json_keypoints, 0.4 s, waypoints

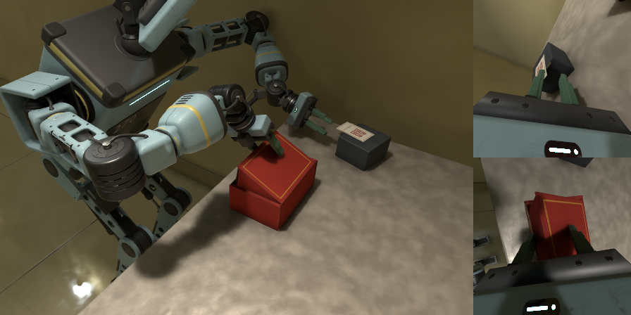R 543 36 122, 37 40 -83, 92 -6 38, 64. L 621 304 74, 95 -23 -21, -27 -26 -93, 29. Base. Camera 873 -723 727, -39 69 -61, 87 49 0
{"right": {"points": [498.3, -12.4, 222.4, 504.5, 38.8, 106.1, 582.0, 33.5, 138.4]}, "left": {"points": [506.4, 331.7, 99.4, 614.0, 298.0, 51.3, 627.1, 310.6, 97.2]}, "base": [0.0, 0.0, 0.000]}

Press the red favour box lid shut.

{"right": {"points": [524.2, -13.7, 232.0, 500.6, 39.4, 119.2, 582.2, 33.8, 129.6]}, "left": {"points": [518.3, 391.2, 115.4, 621.6, 354.1, 60.9, 633.8, 350.9, 108.7]}, "base": [-0.2, 0.1, 0.000]}
